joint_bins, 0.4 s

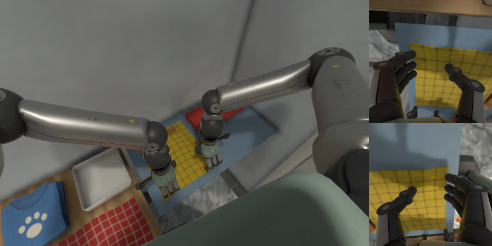R joints 83 51 -112 122 -70 -16 -29, 380 -239 47, -3 -1 -100, -99 -14 3, 55, tips 0 -37 145, 23 36 146, 0 36 146, -23 36 146. L joints 90 -1 -117 107 -63 -7 25, 351 -46 47, -1 0 -100, 99 16 -1, 56, tips 0 38 145, 23 -36 147, 0 -36 147, -23 -36 147. Torso joints 786. Base. Head -23 52. Camera 124 -31 705, 56 -24 -79, -39 -92 0

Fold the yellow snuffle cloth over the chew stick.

117 126 124 119 138 120 119 113 128 128 128 128 128 128 128 128 128 128 128 128 120 123 117 118 137 123 124 114 128 128 128 128 128 128 128 128 128 128 128 128 127 128 128 128 128 128
